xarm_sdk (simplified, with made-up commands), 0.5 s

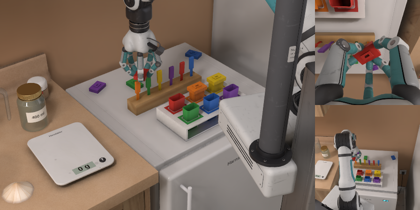R 545 319 150, 0 1 -100, 52 85 1, 29, tips 0 -26 146, 32 -10 146, 9 20 143, -8 19 144, -31 -9 145. Base. Camera -811 638 1001, 79 -22 -57, -27 -96 -1
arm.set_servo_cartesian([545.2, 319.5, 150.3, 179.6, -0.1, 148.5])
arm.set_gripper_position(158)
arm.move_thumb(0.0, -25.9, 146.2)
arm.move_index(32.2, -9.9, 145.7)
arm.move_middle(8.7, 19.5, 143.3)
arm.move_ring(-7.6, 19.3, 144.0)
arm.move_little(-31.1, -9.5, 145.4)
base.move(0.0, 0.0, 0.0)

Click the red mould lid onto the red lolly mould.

arm.set_servo_cartesian([481.6, 235.8, 145.6, 179.6, -0.1, 115.6])
arm.set_gripper_position(80)
arm.move_thumb(0.0, -0.2, 130.9)
arm.move_index(-3.7, 0.7, 124.7)
arm.move_middle(10.9, -7.6, 130.3)
arm.move_ring(-9.9, -11.9, 128.1)
arm.move_little(3.9, 1.5, 124.4)
base.move(-0.1, 0.0, 0.0)
